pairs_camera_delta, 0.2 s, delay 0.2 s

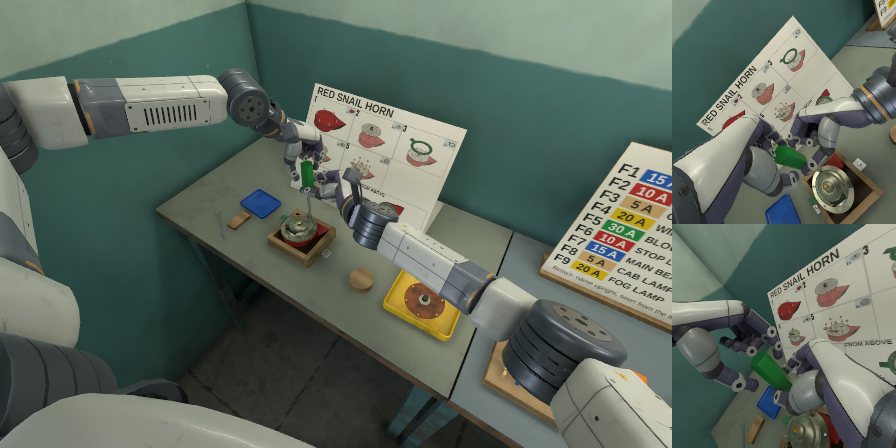R -63 -90 732, -88 -6 47, 38 -69 62, 11, tips 15 30 124, 15 65 125, 6 45 62, -10 42 57, -22 41 51. L -67 -120 702, -1 67 74, -74 50 -45, 24, tips 15 -20 124, 15 -74 125, 7 -44 74, -10 -41 66, -22 -39 59. Base. Head 24 48. Camera 647, 0 -67 -74

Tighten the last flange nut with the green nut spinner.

R: position x=+1 y=+0 z=+0 grip=-11 thumb thumb_x=+1 thumb_y=+11 thumb_z=-4 index index_x=+2 index_y=-11 index_z=-4 middle middle_x=+0 middle_y=+0 middle_z=+0 ring ring_x=+0 ring_y=+0 ring_z=+0 little little_x=+0 little_y=+1 little_z=-1 | L: position x=+0 y=-1 z=+1 rotation rx=+0.4 ry=-26.4 rz=-29.4 grip=-1 thumb thumb_x=+0 thumb_y=+0 thumb_z=+0 index index_x=+0 index_y=+0 index_z=+0 middle middle_x=-1 middle_y=+0 middle_z=-1 ring ring_x=+0 ring_y=+0 ring_z=+0 little little_x=+0 little_y=+0 little_z=+0 | base forward=+0 left=+0 turn_left=+0.0 | head pan=-0.1 tilt=+0.0
